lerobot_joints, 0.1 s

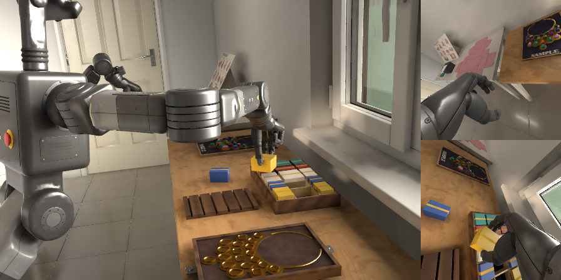R joints 115 84 -110 108 87 -48 6, 483 -395 101, 0 1 -100, 95 33 0, 49, tips 15 14 124, 24 78 125, 6 79 125, -10 43 56, -22 42 51. L joints 55 47 -19 115 49 -102 31, 516 301 173, 0 0 -100, -100 0 0, 47, tips 15 -16 125, 24 -78 126, 6 -78 126, -10 -40 66, -22 -39 59. Torso joints 192. Base. Camera -340 -1070 466, 65 71 -28, 72 -69 -8
{"right_j1.pos": 114.7, "right_j2.pos": 84.2, "right_j3.pos": -110.4, "right_j4.pos": 108.2, "right_j5.pos": 86.7, "right_j6.pos": -48.4, "right_j7.pos": 6.3, "right_grip.pos": 51, "right_thumb_x.pos": 14.9, "right_thumb_y.pos": 14.1, "right_thumb_z.pos": 124.3, "right_index_x.pos": 23.9, "right_index_y.pos": 78.5, "right_index_z.pos": 125.2, "right_middle_x.pos": 6.3, "right_middle_y.pos": 78.5, "right_middle_z.pos": 125.5, "right_ring_x.pos": -10.4, "right_ring_y.pos": 42.6, "right_ring_z.pos": 56.0, "right_little_x.pos": -22.0, "right_little_y.pos": 42.3, "right_little_z.pos": 50.8, "left_j1.pos": 54.9, "left_j2.pos": 47.1, "left_j3.pos": -19.1, "left_j4.pos": 114.9, "left_j5.pos": 48.6, "left_j6.pos": -101.9, "left_j7.pos": 31.4, "left_grip.pos": 49, "left_thumb_x.pos": 14.9, "left_thumb_y.pos": -15.8, "left_thumb_z.pos": 124.7, "left_index_x.pos": 23.9, "left_index_y.pos": -78.0, "left_index_z.pos": 125.5, "left_middle_x.pos": 5.8, "left_middle_y.pos": -78.2, "left_middle_z.pos": 125.8, "left_ring_x.pos": -9.6, "left_ring_y.pos": -40.5, "left_ring_z.pos": 65.6, "left_little_x.pos": -21.5, "left_little_y.pos": -39.5, "left_little_z.pos": 59.1, "t1.pos": 191.8, "forward.pos": 0.0, "left.pos": 0.0, "turn_left.pos": 0.0}

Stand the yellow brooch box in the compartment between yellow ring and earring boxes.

{"right_j1.pos": 112.9, "right_j2.pos": 85.8, "right_j3.pos": -108.2, "right_j4.pos": 95.8, "right_j5.pos": 107.3, "right_j6.pos": -52.6, "right_j7.pos": -28.9, "right_grip.pos": 36, "right_thumb_x.pos": 15.9, "right_thumb_y.pos": 22.5, "right_thumb_z.pos": 123.5, "right_index_x.pos": 23.2, "right_index_y.pos": 74.1, "right_index_z.pos": 124.6, "right_middle_x.pos": 6.2, "right_middle_y.pos": 73.9, "right_middle_z.pos": 124.6, "right_ring_x.pos": -10.6, "right_ring_y.pos": 42.9, "right_ring_z.pos": 55.8, "right_little_x.pos": -21.6, "right_little_y.pos": 42.3, "right_little_z.pos": 50.7, "left_j1.pos": 54.9, "left_j2.pos": 47.1, "left_j3.pos": -19.1, "left_j4.pos": 114.9, "left_j5.pos": 48.6, "left_j6.pos": -101.9, "left_j7.pos": 31.4, "left_grip.pos": 49, "left_thumb_x.pos": 14.9, "left_thumb_y.pos": -15.9, "left_thumb_z.pos": 124.7, "left_index_x.pos": 23.8, "left_index_y.pos": -78.2, "left_index_z.pos": 125.5, "left_middle_x.pos": 5.9, "left_middle_y.pos": -78.2, "left_middle_z.pos": 125.8, "left_ring_x.pos": -9.6, "left_ring_y.pos": -40.5, "left_ring_z.pos": 65.7, "left_little_x.pos": -21.3, "left_little_y.pos": -39.1, "left_little_z.pos": 58.3, "t1.pos": 191.7, "forward.pos": 0.0, "left.pos": -0.1, "turn_left.pos": 0.0}
